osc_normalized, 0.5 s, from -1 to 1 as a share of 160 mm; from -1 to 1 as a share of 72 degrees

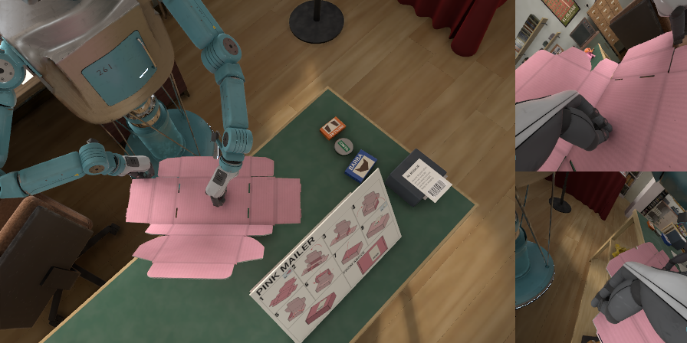R 330 -170 801, -9 -21 -97, 39 89 -23, 0, tips 8 47 118, 19 43 123, 2 53 126. L 575 -36 817, 3 -8 -100, -25 96 -9, 0, tips 12 -42 122, 22 -47 125, 3 -51 125. Base. Camera 997 -142 1949, -33 20 -92, 68 72 -9

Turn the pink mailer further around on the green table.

[0.007, -0.047, 0.003, 0.007, -0.003, -0.018, 1.00, 0.035, 0.078, -0.031, -0.015, -0.050, -0.030, 0.005, -0.029, -0.018, 0.000, 0.000, 0.000, 0.000, 0.000, 0.000, 1.00, 0.000, 0.000, 0.000, 0.000, 0.000, 0.000, 0.004, 0.007, 0.000, 0.000, 0.000, 0.000]
